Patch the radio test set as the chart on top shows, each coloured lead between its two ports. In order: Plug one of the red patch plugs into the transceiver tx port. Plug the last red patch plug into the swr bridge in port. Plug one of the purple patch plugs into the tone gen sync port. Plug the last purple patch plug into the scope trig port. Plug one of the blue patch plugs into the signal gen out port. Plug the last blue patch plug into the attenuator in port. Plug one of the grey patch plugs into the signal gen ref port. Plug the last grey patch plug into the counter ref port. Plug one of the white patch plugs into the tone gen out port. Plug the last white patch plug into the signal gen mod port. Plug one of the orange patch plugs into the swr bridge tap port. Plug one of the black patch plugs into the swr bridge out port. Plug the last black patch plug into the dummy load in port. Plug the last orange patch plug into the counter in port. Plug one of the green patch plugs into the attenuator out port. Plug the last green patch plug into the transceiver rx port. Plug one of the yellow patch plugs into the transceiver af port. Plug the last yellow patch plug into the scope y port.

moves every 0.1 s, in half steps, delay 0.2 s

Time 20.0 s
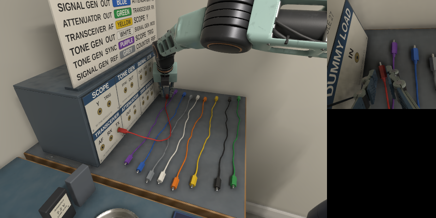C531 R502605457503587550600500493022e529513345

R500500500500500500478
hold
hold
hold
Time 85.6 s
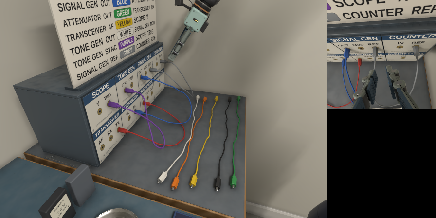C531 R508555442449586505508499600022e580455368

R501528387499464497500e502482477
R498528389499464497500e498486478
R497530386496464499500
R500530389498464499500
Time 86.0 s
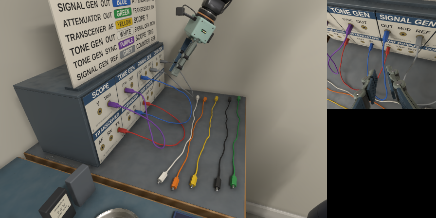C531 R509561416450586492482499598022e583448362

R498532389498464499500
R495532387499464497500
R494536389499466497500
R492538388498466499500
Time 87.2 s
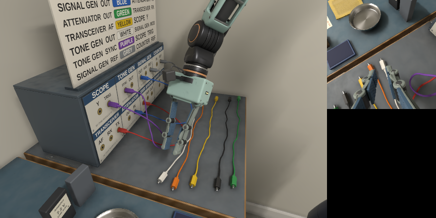C531 R502588346471587460420500560022e568454358

R491512501
hold
hold
R503522499499498502500
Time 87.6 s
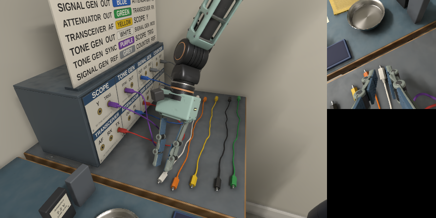C531 R497596343473587458416501555022e562460360

R503544499499496502500
R502546501
R501532498502500501477
R501518498502500501500
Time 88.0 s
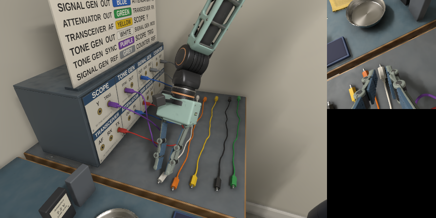C531 R497600343473586457415500553022e561464363

hold
hold
hold
hold
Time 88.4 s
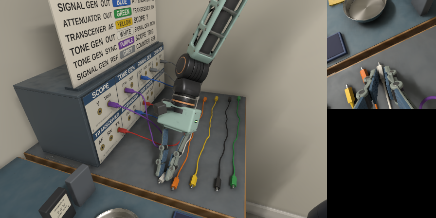C531 R498604343473586457415500553015e560467365

R499500502
R507476498500504500500
R522446493500510500500
R545422493500522500500
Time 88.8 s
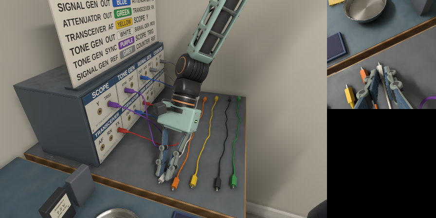C531 R498604343473586458415500553014e560467365

R558414500500534500500e581412466
R544424537498544499500e574428466
R519436575498548499500e558450470
R500446598497550501500e541466475
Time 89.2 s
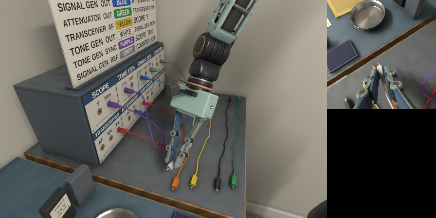C531 R506589342466587463425499566014e573452360

R490454603498552499500e527476478
R485460603500554500500e515484482
R482466600500554500500e506488483
R476464604502556501500e498492482
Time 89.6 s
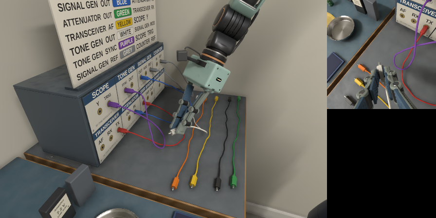C531 R507577361455586477455500590014e583443354

R473466603500554500500e485496482
R463468601502552501500e473502481
R453472598502550501500e460510481
R435482578502546501500e441520480
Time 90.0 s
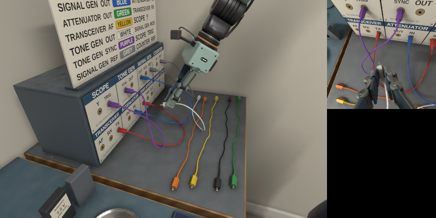C531 R503569383450587497494501600014e582441350

R422492556502538501500e427528477
R427500535502526501500e433528480
R443502522502516501500e450526486
R471502509e477514494
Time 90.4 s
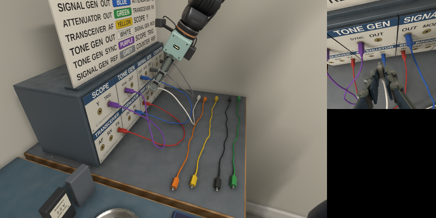C531 R489565401452587514528500596014e570445346

R491500501499502502500
hold
R502502501500500500500
R498502499
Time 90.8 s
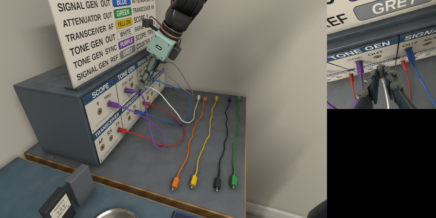C531 R482566404453586517535500594014e563449344

R493500502
R488500504502502501500
R485500505
R483500505
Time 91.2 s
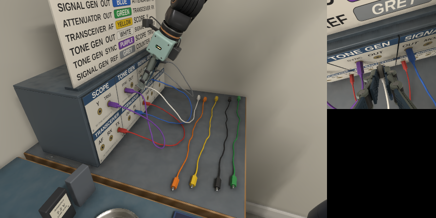C531 R481566404453586518535500594014e563449344

R483500506
R480500508
R474500512501500503500
R470500512504500506500
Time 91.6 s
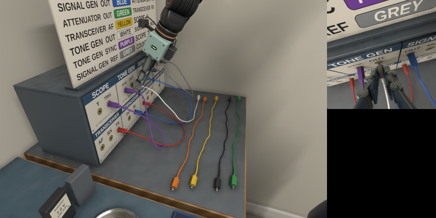C531 R478566405453586518536500593014e561451344

R467500515504500508500
R464498517504500508500
R469498514504500508500
R474498512
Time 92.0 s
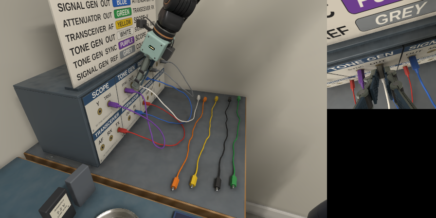C531 R476566406453586518536500593014e559452345

R487498506503502503500
R502498501503502499500
R504498500
hold
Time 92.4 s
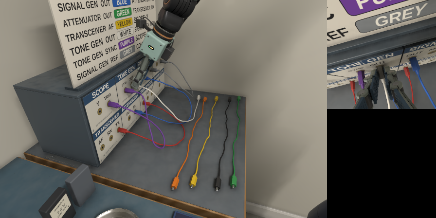C531 R476566406453586518536500593014e559452345

hold
R502498501
hold
hold
hold
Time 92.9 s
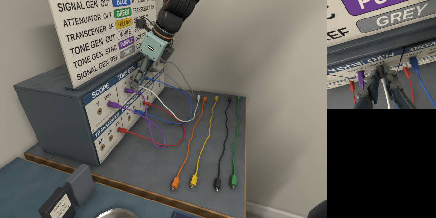C531 R476566406453586519536499593014e560452344

R500500500
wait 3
R502500501500500500510
R502500501500500500508
hold
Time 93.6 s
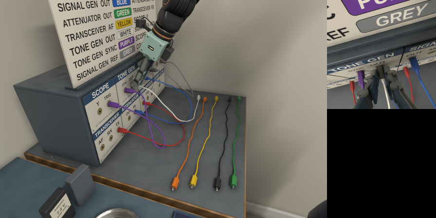C531 R476566406453586519536499593014e560452344

hold
R503494497
R523474489
R550452480
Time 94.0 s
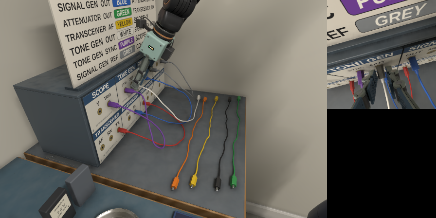C531 R476566406453586519536499593022e560452344

R572434471
R586428474501504498500
R596438493499518497500
R600460518498534499500
